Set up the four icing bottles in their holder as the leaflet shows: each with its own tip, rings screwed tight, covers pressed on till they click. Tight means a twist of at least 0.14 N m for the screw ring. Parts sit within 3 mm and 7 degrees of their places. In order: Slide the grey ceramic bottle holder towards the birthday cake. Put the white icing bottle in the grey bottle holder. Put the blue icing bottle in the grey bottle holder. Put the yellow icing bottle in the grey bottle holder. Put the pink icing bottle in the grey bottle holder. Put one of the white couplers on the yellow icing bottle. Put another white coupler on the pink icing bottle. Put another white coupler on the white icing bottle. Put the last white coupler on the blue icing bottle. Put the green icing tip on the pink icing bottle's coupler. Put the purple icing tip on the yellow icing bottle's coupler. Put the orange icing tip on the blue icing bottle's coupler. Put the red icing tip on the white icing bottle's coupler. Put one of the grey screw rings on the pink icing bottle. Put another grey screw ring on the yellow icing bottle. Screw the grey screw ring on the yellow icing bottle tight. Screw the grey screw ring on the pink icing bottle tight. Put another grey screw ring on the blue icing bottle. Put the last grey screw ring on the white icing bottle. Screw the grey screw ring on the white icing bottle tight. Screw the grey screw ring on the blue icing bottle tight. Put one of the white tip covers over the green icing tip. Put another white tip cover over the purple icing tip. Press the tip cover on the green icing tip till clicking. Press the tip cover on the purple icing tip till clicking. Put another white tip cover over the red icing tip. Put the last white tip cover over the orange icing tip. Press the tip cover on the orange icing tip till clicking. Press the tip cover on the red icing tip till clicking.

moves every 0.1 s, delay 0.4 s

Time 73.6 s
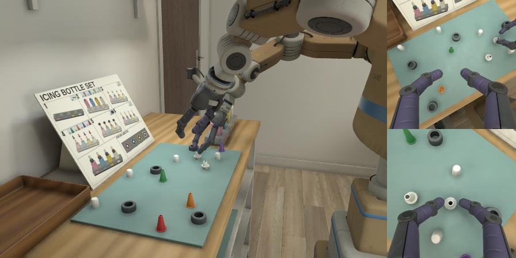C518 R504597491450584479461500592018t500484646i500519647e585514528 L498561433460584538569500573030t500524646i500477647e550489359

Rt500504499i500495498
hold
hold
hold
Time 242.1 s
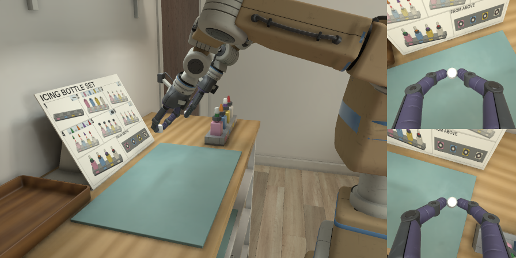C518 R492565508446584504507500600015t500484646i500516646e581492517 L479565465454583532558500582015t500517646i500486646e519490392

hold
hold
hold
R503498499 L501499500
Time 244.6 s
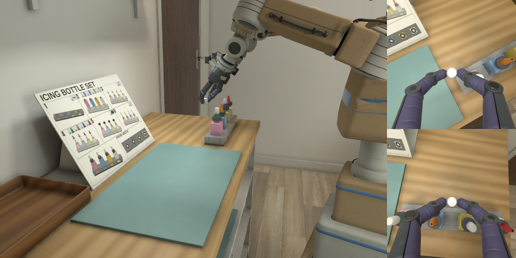C518 R528561581448584513525500597015t500484646i500516646e620493572 L518561538460584538569501572015t500517646i500486646e545488460

R501499497 B501487496
hold
hold
hold
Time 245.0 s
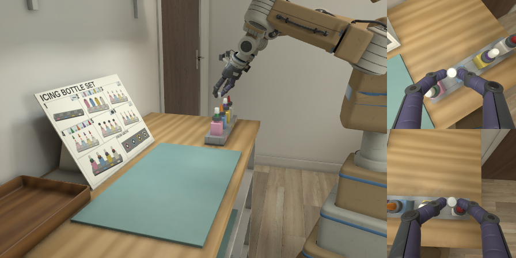C518 R540561599448584515528500596015t500484646i500516646e631493586 L529562557461584539571501570015t500517646i500486646e552488476

hold
R505504501500500502500 L502503500502501499500
R506509500500501503500 L502508500503502499500
R504513499500501503500 L502512500503501499500
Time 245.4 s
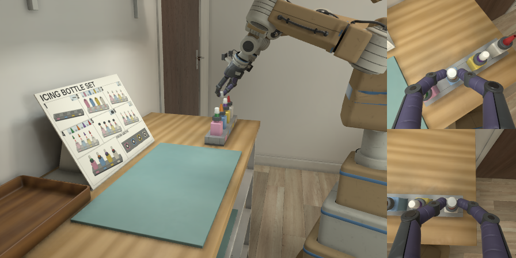C518 R540561600448584515528500596015t500484646i500516646e632493587 L529562557462584539572500570015t500517646i500486646e553488478

R502516499 L501515499
R502515500 L501514499
R502511500 L501511499
R502508499 L502508499
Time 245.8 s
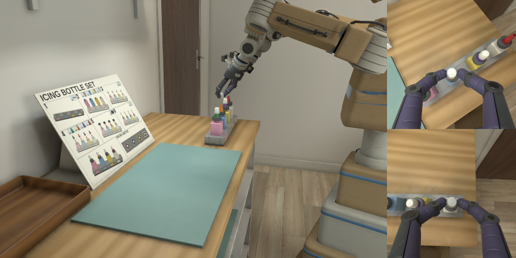C518 R541565600446583516529501596015t500484646i500516646e634494591 L529565557463583542573497569015t500517646i500486646e551491476

R502507499 L502507499
R502504499 L501504499
hold
hold
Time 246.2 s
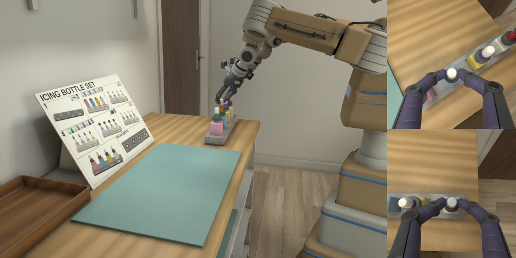C518 R541571600446582516529501596015t500484646i500516646e633497592 L529571557463583543573497569015t500517646i500486646e550494477

hold
hold
hold
R502499501 L502498501
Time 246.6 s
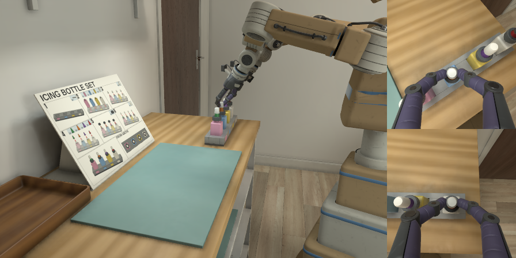C518 R541572600446582516529501596015t500484646i500516646e633498592 L529572557463583543573497569015t500517646i500486646e550495477

hold
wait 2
R502497499t500503499i500494498 Li500504499
Rt500501500i500498500 L501498499t500499500i500501500
R502497499t500499500i500501500 L501497499t500501500i500499500
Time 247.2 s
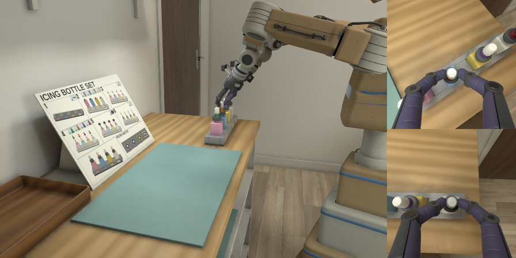C518 R541573600446582516529501596015t500484646i500516646e633498592 L529572558463583543573497569015t500517646i500486646e550495477

R502495499t500497500i500503500 L501495499t500503500i500497500
R501488499501500500500t500496500i500504500 L502489499498499501500t500505500i500496500
R501482499 L502483499497498502500
R502486499t500497500i500502500 L502487499t500501500i500496500
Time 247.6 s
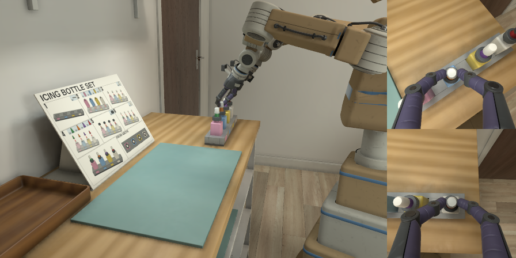C518 R542572600445582516529501596017t500483646i500517647e633498592 L529572558463583543573497569017t500518646i500485647e550495477

L502495499
L501498499500500501500
hold
Lt500501500
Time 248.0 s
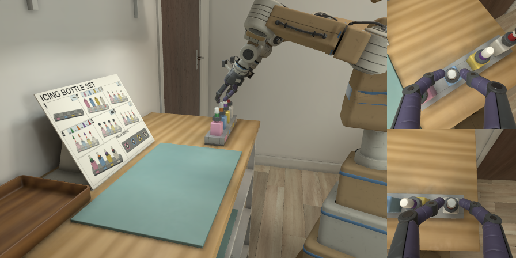C518 R542567600445582516529500596025t500479646i500521647e634495591 L530567557461583540571500570025t500522646i500481647e552492478

Rt500505500i500495500 Lt500495500i500506500
L501500499
R502500500t500505500i500495500 Lt500495500i500506500
Rt500505500i500494500 Lt500495500i500506500
Rt500505500i500495500 Lt500495500i500506500
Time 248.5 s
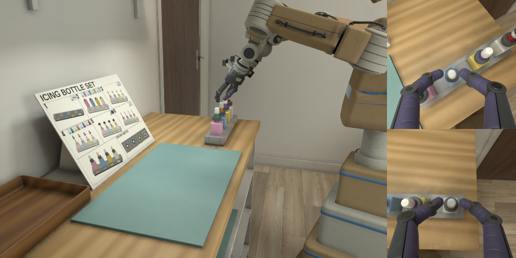C518 R541567600446582516529500596024t500479646i500520647e634495591 L529567557461583540572500570024t500521646i500480647e552492478

Rt500505500i500494500 Lt500495500i500506500
Rt500505500i500494500 L502499499t500495500i500506500
Rt500505500i500494500 L502502499t500495500i500506500
Rt500505500i500494500 L502504499t500495500i500505499
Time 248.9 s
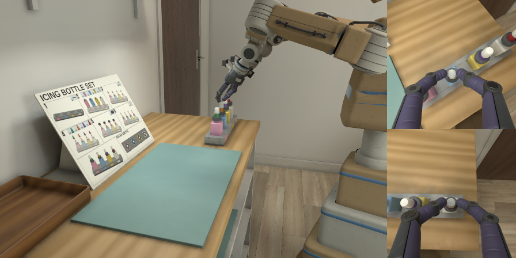C518 R542567600446582516529500596012t500486646i500514647e634495592 L529567557461583540572500570011t500514646i500487647e552492478

Rt500503499i500496498 L502505499t500499499
Rt500508496i500488494 L502507498t500493496i500512494
Rt500509496i500487494 L502509498t500487493i500521489
Rt500504499i500494498 L502510498t500484492i500525486
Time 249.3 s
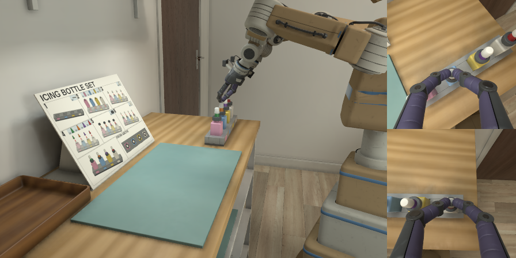C518 R542567600446582516529500596000t500492646i500508647e634495592 L530568557461583540571500570000t500508646i500493647e552492479

L502510498
Rt500503499i500495498
L502510498
Rt500503498
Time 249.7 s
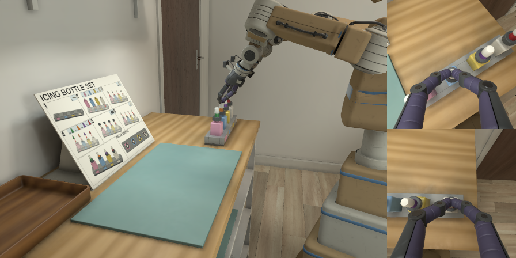C518 R542567600446582516529500596000t500494646i500506646e634495591 L530569557460582541571500570000t500508646i500492647e551493478

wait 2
R501501499
R502504499t500503499i500495498
R502505499
R502508499i500496498
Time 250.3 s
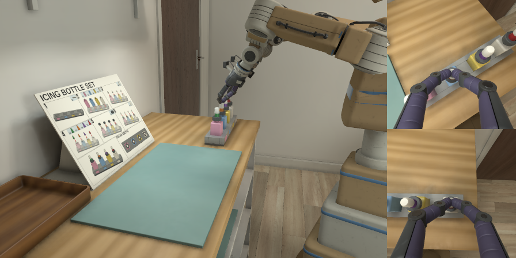C518 R542567600446582516529500596000t500493646i500506647e633496591 L530569557460582541571500570000t500508646i500492647e551493478

R502510498500500499500t500503498
R503511498t500505497i500493497
hold
R503511498t500506498i500492498
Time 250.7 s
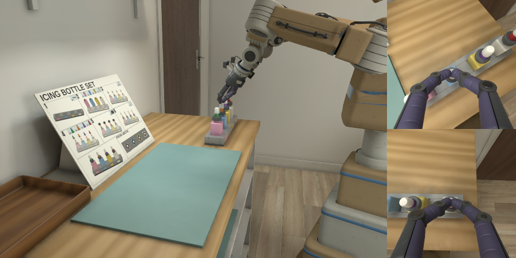C518 R542568600445582517529500596000t500493646i500505646e634496592 L530569557460582541571500570000t500508646i500492647e551493478

hold
hold
R502504498i500493498 L502504499t500485493i500523487
R502497498t500498499i500502500 L502497499t500496496i500511493
R502488498t500488500i500513501 L501488499t500510500i500492499
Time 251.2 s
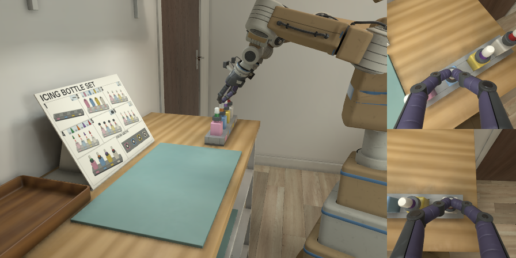C518 R542568600444581517529500596000t500492646i500506645e634496592 L530569557460582541571500570000t500508646i500492647e551493478

R504478497t500483500i500519501 L503479497t500516501i500483500
R515473495t500486501 L510474488i500481502
R526476491 L515476478
R533483490 L518482472t500503500
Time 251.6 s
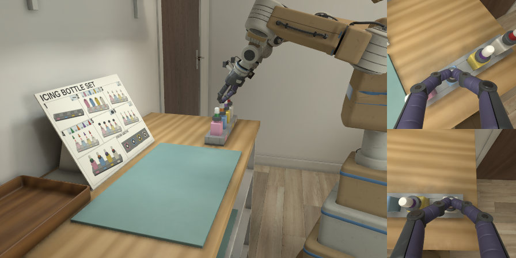C518 R542567600446582517529500596003t500489645i500509645e634495592 L529567557461583540571500570000t500510644i500494644e552492478

R535490489 L519489469
R531494491 L517493473
R524495493 L514495479
R514497496 L508497488
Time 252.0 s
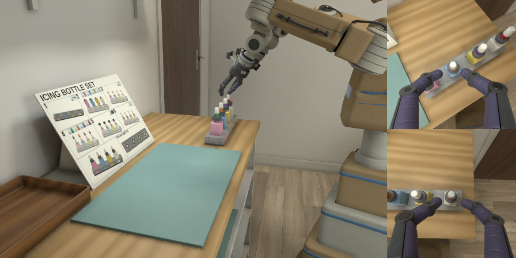C518 R551557597445582517529500596033t500475646i500524646e641486597 L535558549460582540572500570032t500525646i500476646e551485471

R506499498
L501499499
hold
hold
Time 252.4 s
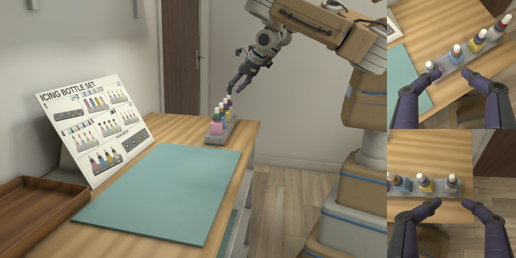C518 R561555594445582517529500596033t500475646i500525646e648482602 L540556540460583540572500570033t500525646i500476646e549482465

hold
hold
hold
hold
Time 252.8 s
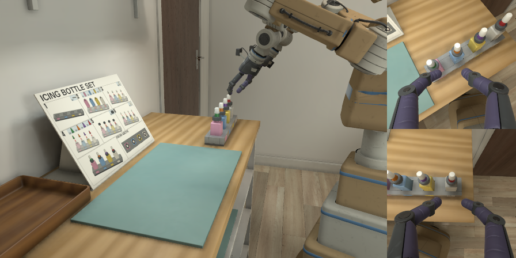C518 R561556594446582517529500596033t500475646i500525646e648482602 L540556540461583540571500570033t500525646i500476646e549482465

hold
hold
hold
hold
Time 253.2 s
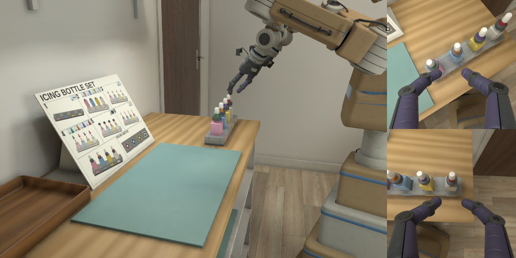C518 R561556594446582517529500596033t500475646i500525646e648482602 L540556540461583540571500570033t500525646i500476646e549482465

hold
hold
hold
hold
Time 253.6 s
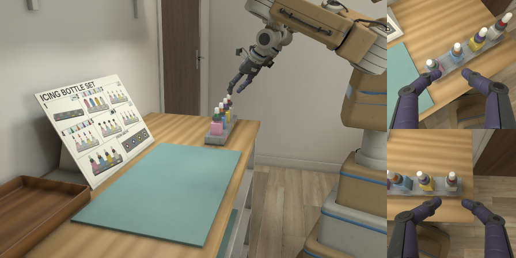C518 R561556594446582517529500596033t500475646i500525646e648482602 L540556540461583540571500570033t500525646i500476646e549482465

done
